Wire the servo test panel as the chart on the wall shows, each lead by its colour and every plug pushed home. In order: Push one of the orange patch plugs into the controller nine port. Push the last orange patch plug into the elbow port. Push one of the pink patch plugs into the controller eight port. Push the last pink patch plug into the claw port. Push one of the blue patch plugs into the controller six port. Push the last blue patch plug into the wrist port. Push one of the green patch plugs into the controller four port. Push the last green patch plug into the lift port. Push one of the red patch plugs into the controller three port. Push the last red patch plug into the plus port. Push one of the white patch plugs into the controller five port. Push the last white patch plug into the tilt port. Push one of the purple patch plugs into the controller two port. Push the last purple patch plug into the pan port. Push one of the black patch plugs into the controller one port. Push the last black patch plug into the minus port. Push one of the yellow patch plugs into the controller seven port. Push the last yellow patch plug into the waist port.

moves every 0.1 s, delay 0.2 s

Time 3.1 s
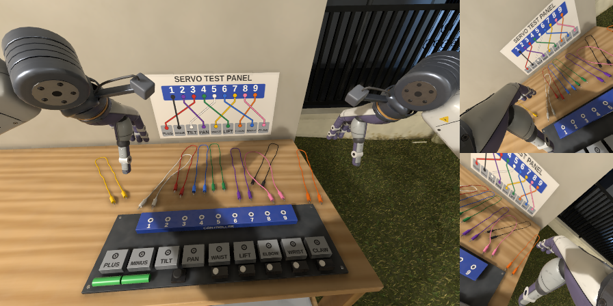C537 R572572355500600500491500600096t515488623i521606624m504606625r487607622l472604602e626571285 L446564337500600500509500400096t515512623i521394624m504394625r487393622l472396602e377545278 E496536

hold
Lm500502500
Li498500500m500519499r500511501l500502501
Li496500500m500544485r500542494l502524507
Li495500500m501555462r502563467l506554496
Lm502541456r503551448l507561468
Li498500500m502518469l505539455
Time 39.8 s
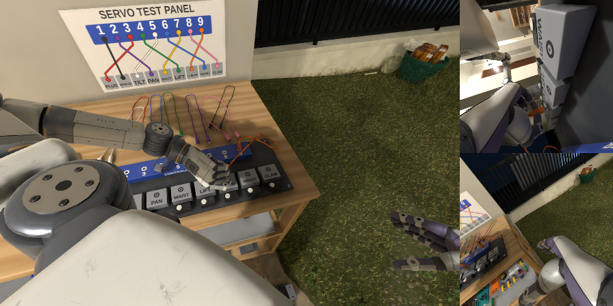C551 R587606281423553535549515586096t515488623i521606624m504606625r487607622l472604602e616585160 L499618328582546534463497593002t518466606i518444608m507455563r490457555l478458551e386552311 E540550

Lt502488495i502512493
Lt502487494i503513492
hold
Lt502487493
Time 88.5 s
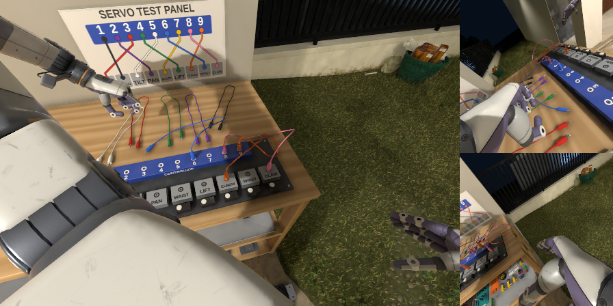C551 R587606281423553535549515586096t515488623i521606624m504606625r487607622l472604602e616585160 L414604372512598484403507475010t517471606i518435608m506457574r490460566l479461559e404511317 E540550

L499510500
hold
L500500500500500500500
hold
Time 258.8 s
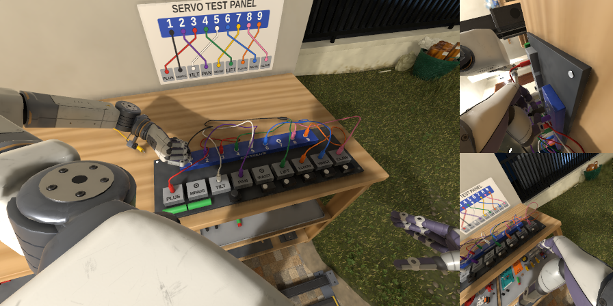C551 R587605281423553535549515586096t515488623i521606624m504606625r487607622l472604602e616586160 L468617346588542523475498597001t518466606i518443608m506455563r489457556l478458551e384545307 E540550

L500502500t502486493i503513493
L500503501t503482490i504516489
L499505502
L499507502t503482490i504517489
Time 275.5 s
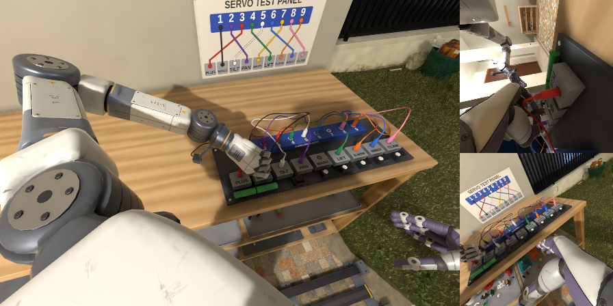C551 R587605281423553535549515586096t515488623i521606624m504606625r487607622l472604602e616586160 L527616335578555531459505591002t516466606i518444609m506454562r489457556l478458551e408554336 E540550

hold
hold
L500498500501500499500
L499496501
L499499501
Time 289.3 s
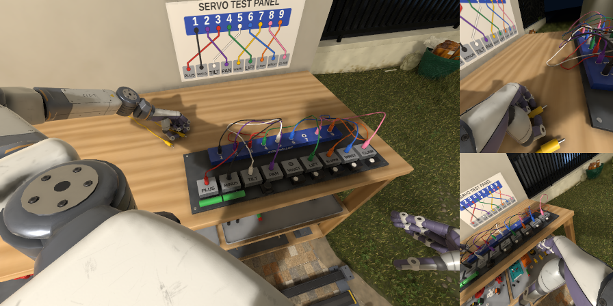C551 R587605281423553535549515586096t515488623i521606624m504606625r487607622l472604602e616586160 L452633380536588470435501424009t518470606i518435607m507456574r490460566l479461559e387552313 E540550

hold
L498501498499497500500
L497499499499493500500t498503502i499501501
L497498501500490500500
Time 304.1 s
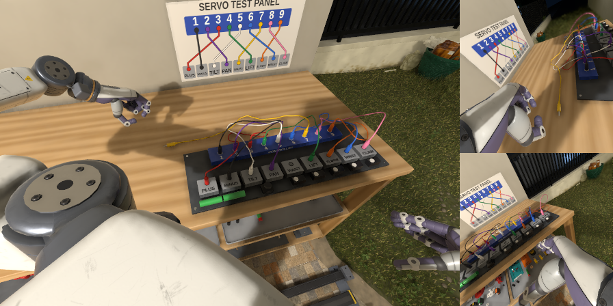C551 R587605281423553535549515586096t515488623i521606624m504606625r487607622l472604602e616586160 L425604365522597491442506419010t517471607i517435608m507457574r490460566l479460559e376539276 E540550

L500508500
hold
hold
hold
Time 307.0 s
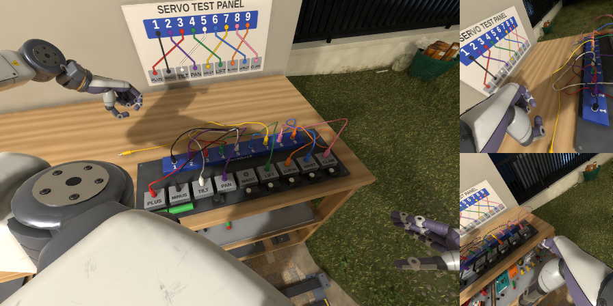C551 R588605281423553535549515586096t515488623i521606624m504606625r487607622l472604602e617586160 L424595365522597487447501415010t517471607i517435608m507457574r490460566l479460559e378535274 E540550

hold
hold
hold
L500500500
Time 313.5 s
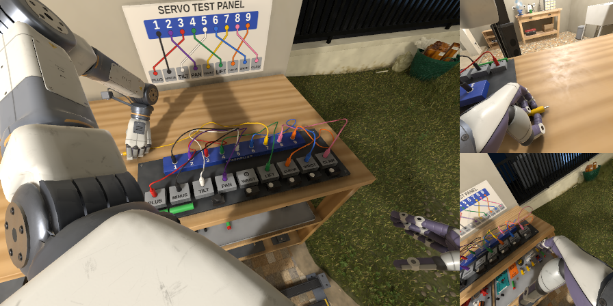C551 R587605281423553535549515586096t515488623i521606624m504606625r487607622l472604602e616586160 L409633356455588486469500595003t518467606i518442607m507457574r490460566l479460559e414531338 E540550

Lt500490494i502510494m500500497r500500497l500500497
Lt501488494i502511494m500500497
Lt501488495i502511495m500500497r500500497
L499498500m500500497r500500497l501499498
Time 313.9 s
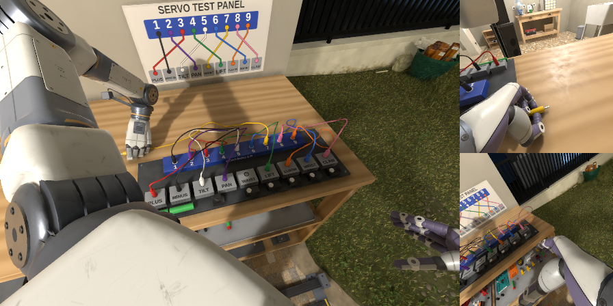C551 R587605281423553535549515586096t515488623i521606624m504606625r487607622l472604602e616586160 L409633356455588486469500595001t518465605i519443606m507457571r490460563l479460557e414531338 E540550

L499494500m500500497l501499498
L500485500t501489495i502510495m500500497r500500497l500499498
L501475500t500493497i501507497m500500497l500500498
L506466499t500496498i501505498m500500497r499499497l500500498
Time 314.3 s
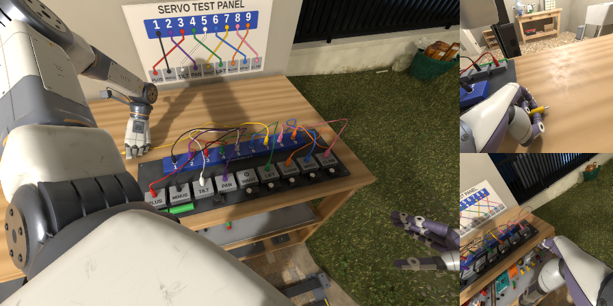C551 R587605281423553535549515586096t515488623i521606624m504606625r487607622l472604602e616586160 L409629355455588486469500595000t518465606i519443607m507456567r491460559l479459554e414529336 E540550

L511460497m500500497l500500498e509468491
L517458495m500499498l500499498
L522460494t501494497i501506497m500499498r500499499
L522467494t501492496i501507496l500499499
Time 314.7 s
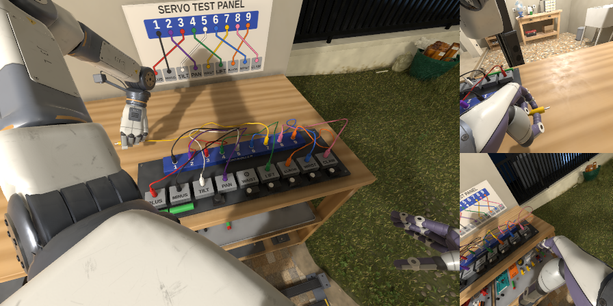C551 R587605281423553535549515586096t515488623i521606624m504606625r487607622l472604602e616586160 L413615355455588486470500595001t518465606i519443607m507456564r490459557l478459552e417516333 E540550

L519475495t501491495i501509495r500499499
L511486497t501489494i502510494r500499499
L504495499t501493497i501506497m500499500r500499499
Lt501495498i501504498r500499499
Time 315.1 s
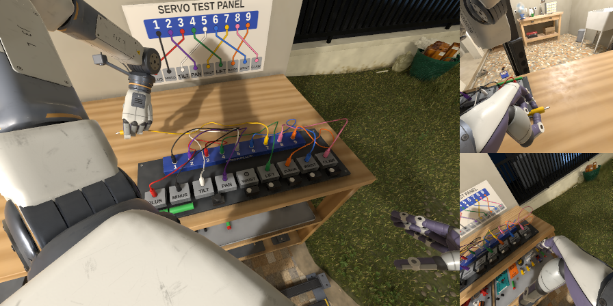C551 R587605281423553535549515586096t515488623i521606624m504606625r487607622l472604602e616586160 L421603353455588486470500595001t518465605i519443607m507455563r490458556l478458551e420508329 E540550

hold
L501500500
L511494497501500495500
L523487494504499489500
L537484490506499483500i501506497
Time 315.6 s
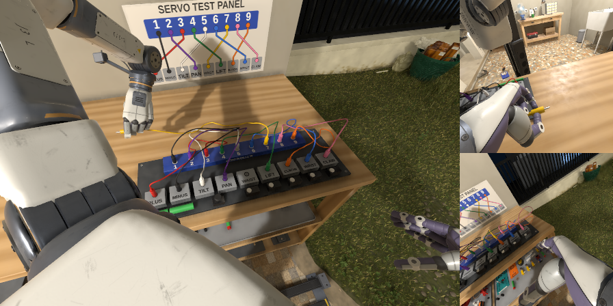C551 R587605281423553535549515586096t515488623i521606624m504606625r487607622l472604602e616586160 L421603352456589486469500595002t518465606i519443607m507454563r490457556l478458551e419507328 E540550

L547487487507498479500
L553492486508498476500t501493497i501507497
L556496485508498474500t501491496i501508496
L557498485508498474500t501490495i501509495
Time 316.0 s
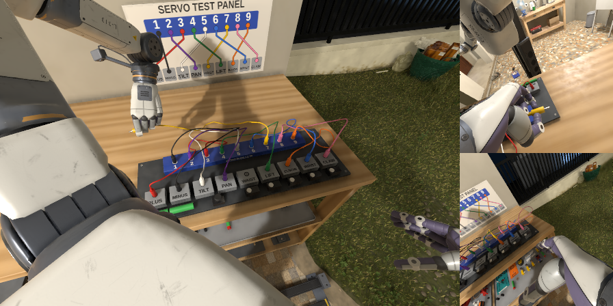C551 R587605281423553535549515586096t515488623i521606624m504606625r487607622l472604602e616586160 L442598348484599496467499594002t518466606i519443607m507454563r490457555l478458551e412504320 E540550

L559499484508498474500t501489494i502510494e479512490
L559500484508498474500t502488493i503511493
L559500484508498474500
L559500485509499473500t502486493i501513492
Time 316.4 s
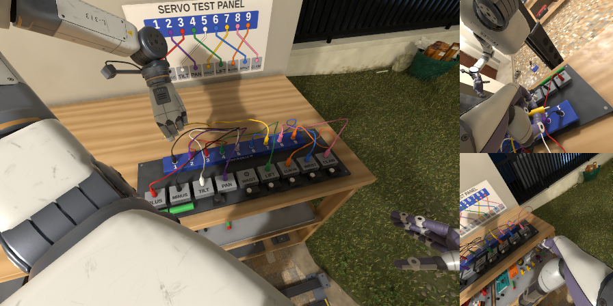C551 R587605281423553535549515586096t515488623i521606624m504606625r487607622l472604602e616586160 L465597343515599507465499594001t518465606i519443607m507454563r490457555l478458551e404508315 E540550

L558500485509499473500i495512493
L559501484508498473500
L558503484508498474500
L552513486508498475500
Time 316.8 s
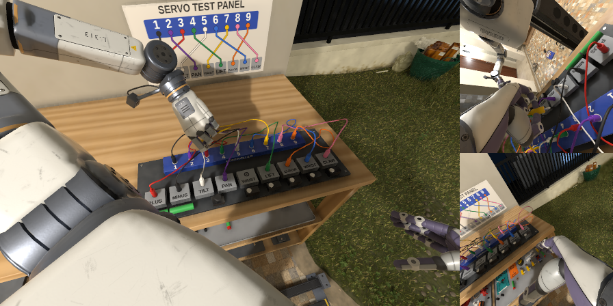C551 R587605281423553535549515586096t515488623i521606624m504606625r487607622l472604602e616586160 L491597338550585520463500593001t518465606i519444607m507454563r490457555l478458551e397522317 E540550

L545524488508498476500
L531533492506499481500
L517536496504499488500
L507532498
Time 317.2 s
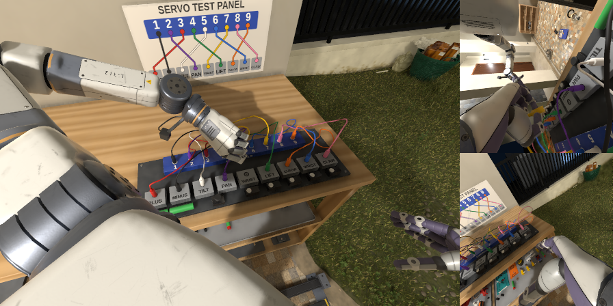C551 R587605281423553535549515586096t515488623i521606624m504606625r487607622l472604602e616586160 L512602333574561530461503592001t518465606i519444607m507454563r490457555l478458551e396545324 E540550

L502524499
L500515499t502488494i502511494
L500508500t500491496i502508496
L500504500t500494497i501506497
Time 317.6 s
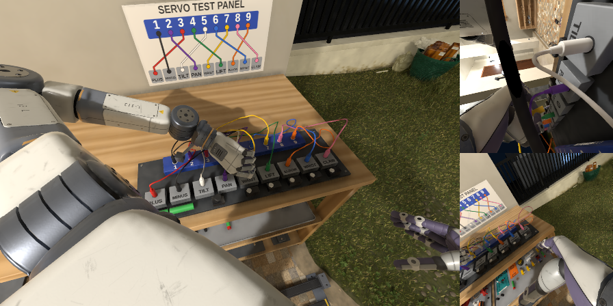C551 R587605281423553535549515586096t515488623i521606624m504606625r487607622l472604602e616586160 L515614332578555532460503592001t518465606i519444607m507454563r490457555l478458551e396555326 E540550

hold
hold
hold
hold
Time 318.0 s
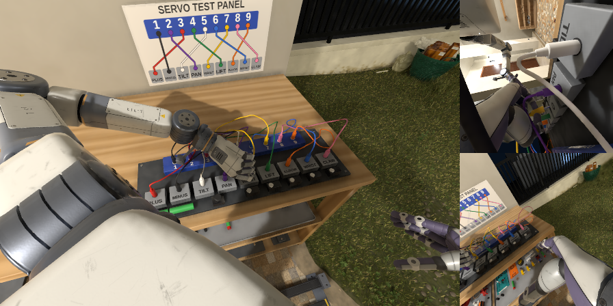C551 R587605281423553535549515586096t515488623i521606624m504606625r487607622l472604602e616586160 L515615332578555532460503592002t518466606i519443608m507454563r490457555l478458551e397556326 E540550

L501501501
L503503501501500500500
L503503501
hold
hold
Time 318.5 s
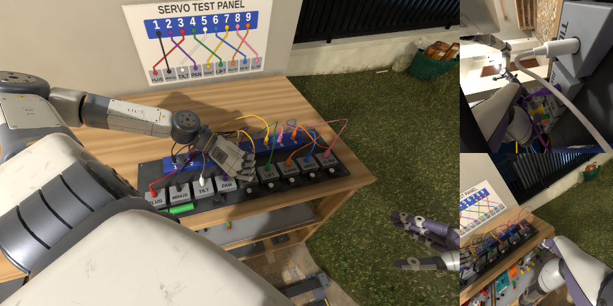C551 R587605281423553535549515586096t515488623i521606624m504606625r487607622l472604602e616586160 L516616333577554532460502592002t518466606i519443608m507454563r490457555l478458551e397558326 E540550

L500500500
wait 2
L500502500501500500500
L499504499
L499505499501500500500
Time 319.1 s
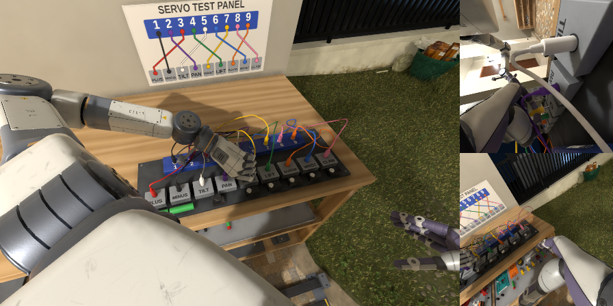C551 R587605281423553535549515586096t515488623i521606624m504606625r487607622l472604602e616586160 L516617333577554533460501592002t518466606i519443608m507454563r490457555l478458551e397558326 E540550

L499504499
L498503499
L497502499
L497502499t501492496i502508496
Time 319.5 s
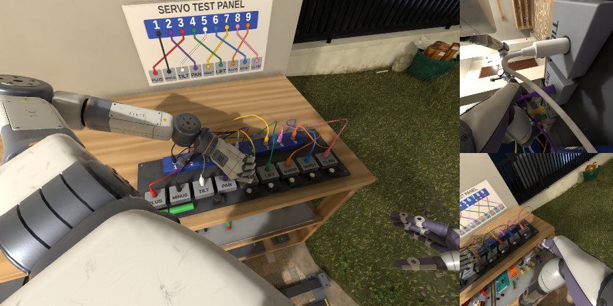C551 R587605281423553535549515586096t515488623i521606624m504606625r487607622l472604602e616586160 L515618333577554533460501592002t517465606i519443608m507454563r490457555l478458551e397558326 E540550

L497501499t501490496i502509496
L497502499t501489495i502510495
Lt502487494i502512493
Lt502486493i502514492
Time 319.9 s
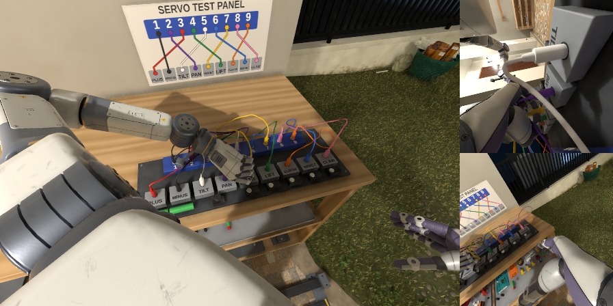C551 R587605281423553535549515586096t515488623i521606624m504606625r487607622l472604602e616586160 L514618332577554533460501592001t517465606i519443608m507454563r490457555l478458551e396556326 E540550

Lt503486492
L499501500
Li503514491
hold
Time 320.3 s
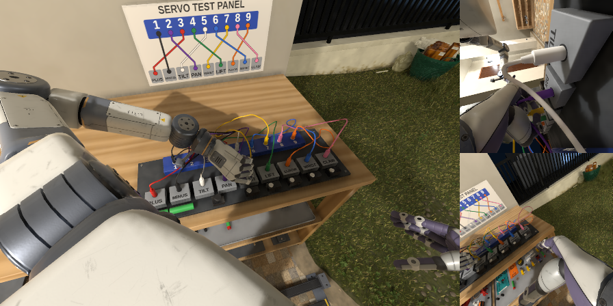C551 R587605281423553535549515586096t515488623i521606624m504606625r487607622l472604602e616586160 L514618332577554533460501592001t517465606i518443608m507454563r490457555l478458551e396556326 E540550

Lt503483491i504516490
L499503501t503482489i504517488
L499505502t503481489i504518488
L498507502
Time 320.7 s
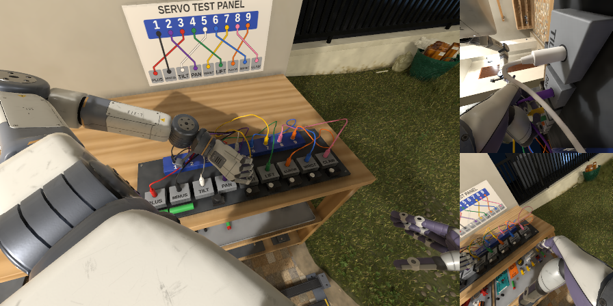C551 R587605281423553535549515586096t515488623i521606624m504606625r487607622l472604602e616586160 L514619332578554533460501592001t516465606i518443608m507454563r490457555l478458551e396556326 E540550

L498508502
L498508502
L499509502
L499510502
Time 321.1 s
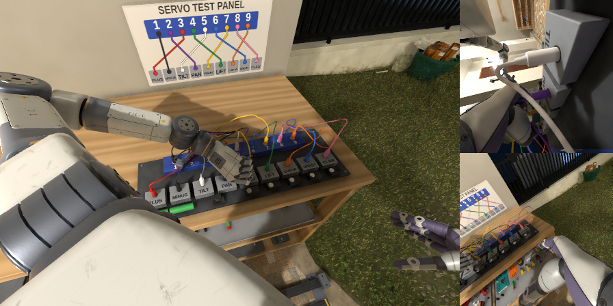C551 R587605281423553535549515586096t515488623i521606624m504606625r487607622l472604602e616586161 L514620332578554533461501592000t515464606i518443608m507454563r490457555l478458551e397557326 E540550

L498511502
L498511502
L499510503
hold
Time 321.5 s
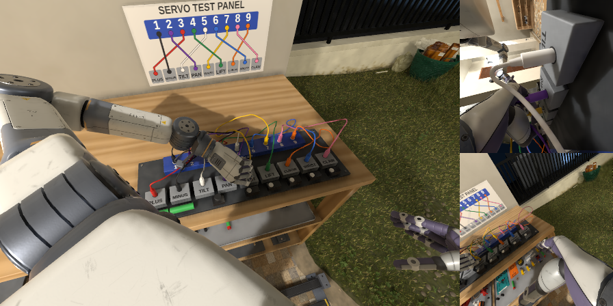C551 R587605281423553535549515586096t515488623i521606624m504606625r487607622l472604602e616586161 L514621333578553533461501592000t513464605i518443608m507454563r490457555l478458551e397558326 E540550

hold
L499505502
L500503501
L500502501
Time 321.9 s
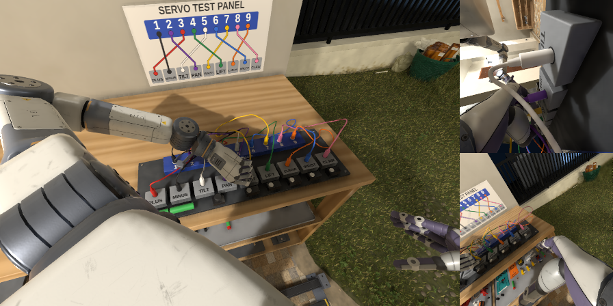C551 R587605281423553535549515586096t515488623i521606624m504606625r487607622l472604602e616586161 L514621332578554533460501592000t513464605i518443609m507454563r490457555l478458551e397558326 E540550

hold
hold
L500502501t506483490i504518488
L500501501t505488493i503513491m500501503r500501502l500501501
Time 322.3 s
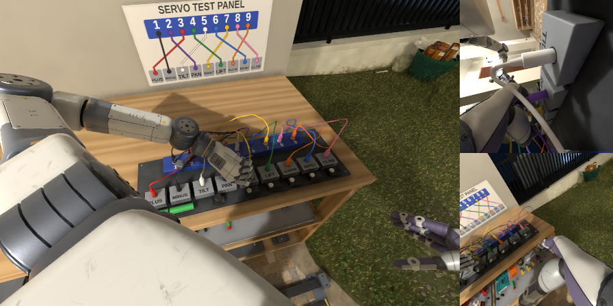C551 R587605281423553535549515586096t515488623i521606624m504606625r487607622l472604602e616586160 L514621332578554533460501592000t514464605i518443609m507454563r490457555l478458551e397558326 E540550

Lt504499500i501501497m500501506r500501504l501501503
Lt503506502i499493499m499501509r500502508l501503506
L500500501501501501500t503507503i499492500m500501505r500501505l501502507
L501498500502502501500t502507502i499492500m500500505
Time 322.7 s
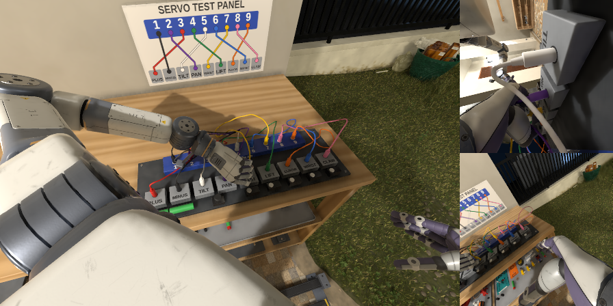C551 R587605281423553535549515586096t515488623i521606624m504606625r487607622l472604602e616586160 L514621332577554533460501592005t517467607i518439607m506456570r490459561l479460555e397557326 E540550

L501495500502503501500t501503499i500497500m500501503r500500502l500500502
L501495500502502501500m500500503l500500501
L501496501t500499499i500501501r500500502
Lr500500502
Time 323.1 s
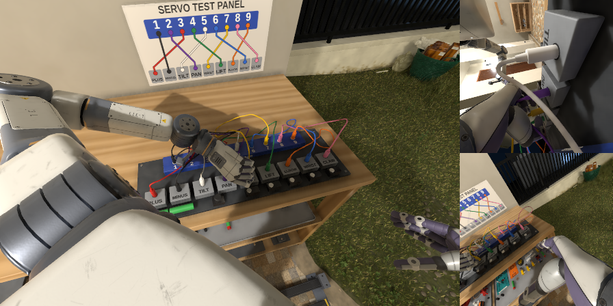C551 R587605281423553535549515586096t515488623i521606624m504606625r487607622l472604602e616586160 L514619332578554532463498593011t518472607i518434607m506457574r490459564l479461559e397557326 E540550

L500500500500501500500i500501500
hold
hold
hold
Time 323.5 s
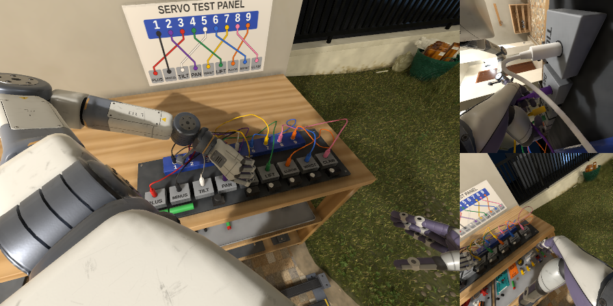C551 R587605281423553535549515586096t515488623i521606624m504606625r487607622l472604602e616586160 L514619332578554532464497593010t518471607i518435608m507456574r490459566l479461559e397557326 E540550

Lt499496500i500505500
hold
Lt500496500i501505500
Li500505500
Lt500502500i500505500
Lt500503500i500503500
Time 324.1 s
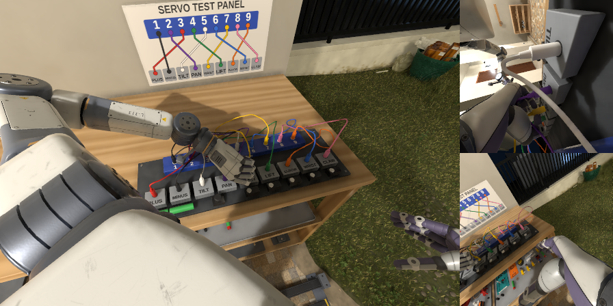C551 R587605281423553535549515586096t515488623i521606624m504606625r487607622l472604602e616586160 L514619332578554532464497593004t517467607i518440608m507456574r490459566l479461559e397557326 E540550

Lt501495497i501505497m500500499r500500499l500500499
Lt501488495i502509494m500500497r500500497l500500498
Lt502485493i503513492l501500497
Lt501486493m500500497r500500497
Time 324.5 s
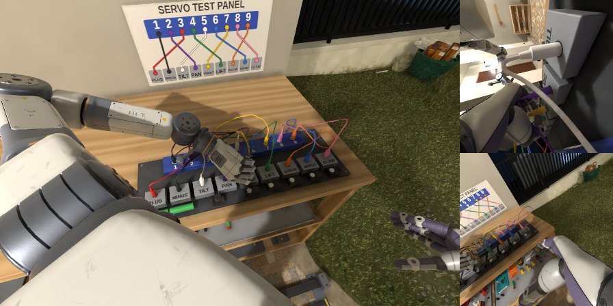C551 R587605281423553535549515586096t515488623i521606624m504606625r487607622l472604602e616586160 L514619332578554532464497593003t518467606i519443607m507456574r490459565l479461559e397557326 E540550

Lm500500497r500500497l501499497
Lm500500497
Li503514492m500500497r500500497l500500498
Lm500500497r500500497l500500498
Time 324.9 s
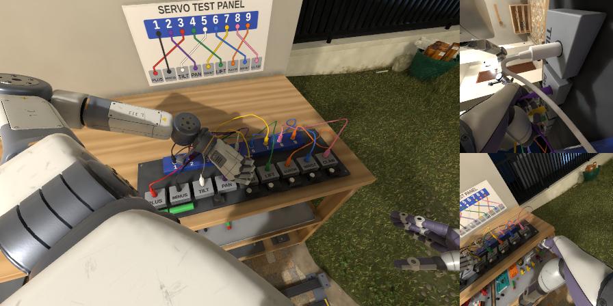C551 R587605281423553535549515586096t515488623i521606624m504606625r487607622l472604602e616586160 L514619332578554532464497593000t518465605i518443608m507456569r490460561l479460555e397557326 E540550

hold
Lt502483491i504517490m500500497r499499498l500499498
L500502501t502483490i504518489m500500497
L499504501t502482490r500499499
L499506501i504518488m500499498r500499499l500499499
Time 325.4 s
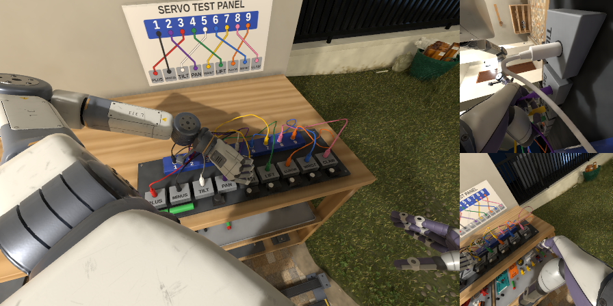C551 R587605281423553535549515586096t515488623i521606624m504606625r487607622l472604602e616586160 L514619332578554532464497593000t518465606i518443608m507456565r490459558l479460552e397558326 E540550

L499508502
L499509503
L499510502r500499499
L498510502
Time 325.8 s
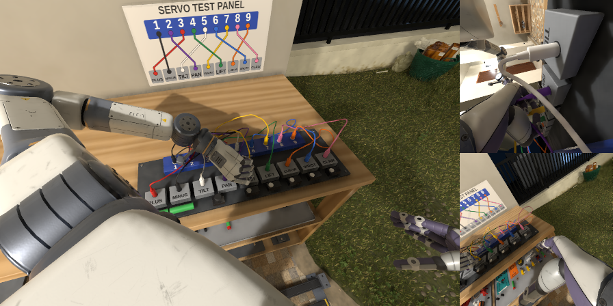C551 R587605281423553535549515586096t515488623i521606624m504606625r487607622l472604602e616586161 L514620333578554532464497593000t516464605i518443608m507455563r490458557l478459551e397559326 E540550

L499508502
L498508502
L498508503
L499508504
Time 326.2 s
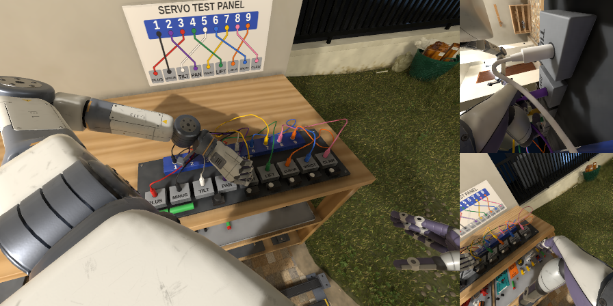C551 R587605281423553535549515586096t515488623i521606624m504606625r487607622l472604602e616586161 L514621333578554532464497593000t516464605i518443608m507455563r490457556l478459551e397559326 E540550

L500507504
L501507503
hold
L500507502
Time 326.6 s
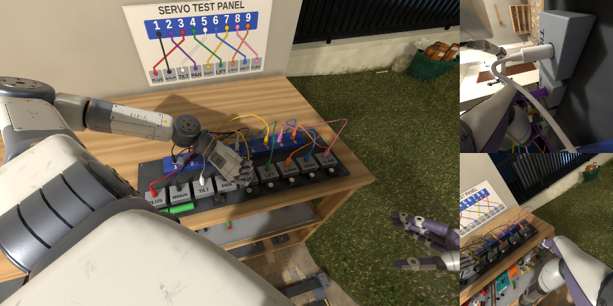C551 R587605281423553535549515586096t515488623i521606624m504606625r487607622l472604602e616586161 L514621333578554531464497593000t516464605i518443608m507455563r490457556l478459551e397559326 E540550

L500507501
hold
L500505501
L500502501
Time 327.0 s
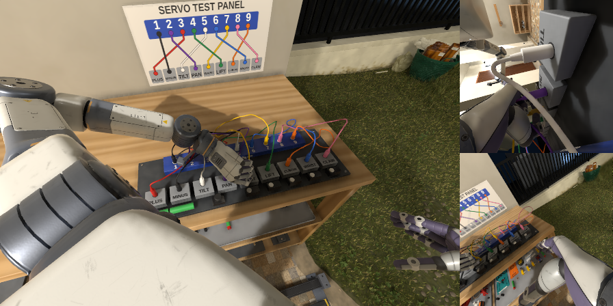C551 R587605281423553535549515586096t515488623i521606624m504606625r487607622l472604602e616586161 L514621333578554532464497593000t516464605i518443608m507455563r490457556l478459551e397559326 E540550

L500501501
L500501501
hold
hold
Lt502485493i503515491m500500501r500500501
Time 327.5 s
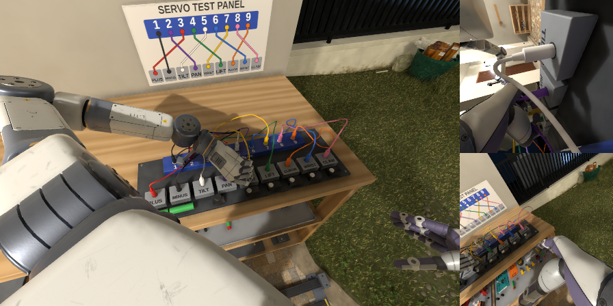C551 R587605281423553535549515586096t515488623i521606624m504606625r487607622l472604602e616586160 L514620332578554531464497593000t517465605i518443608m507455563r490457556l478459551e397559326 E540550

Lt500500503i500501501m500501505r500501502l500501501
Lt497517509i497481507m500502508r500502505l501502506
Lt498524509i496473507m500500506r500502508l501502507
Lt498521505i497473505m499500506r500501507
Lt498512501i499488501m499500505l500500504
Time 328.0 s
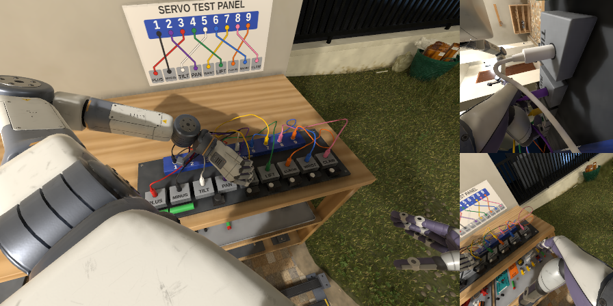C551 R587605281423553535549515586096t515488623i521606624m504606625r487607622l472604602e616586160 L514621332578554532464497593021t515478614i516427615m507457570r490460561l479461556e397559326 E540550

Lt499504500m500500502r500500502l500500502
Li500501500m500500503
L498499499t501500500
L494497498
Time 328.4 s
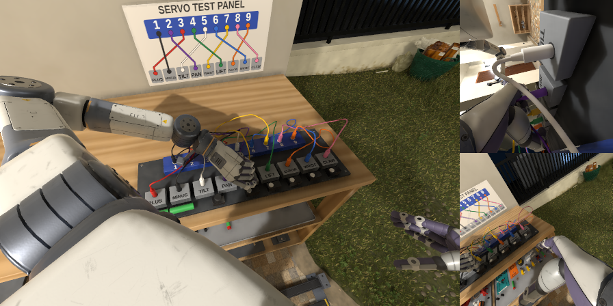C551 R587605281423553535549515586096t515488623i521606624m504606625r487607622l472604602e616586160 L514621332578554532464497593039t514490615i515415616m506457573r490460566l479461560e397559326 E540550

L493490497t501500500
L496481498m500500499
L498469499
L497458499
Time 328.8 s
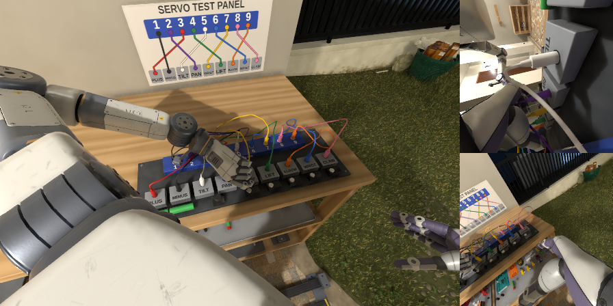C551 R587605281423553535549515586096t515488623i521606624m504606625r487607622l472604602e616586160 L512616331578555532464497593039t515490615i515416616m506457575r490460566l479461560e396551325 E540550

L490450496
L481447492
L472448489
L463453486
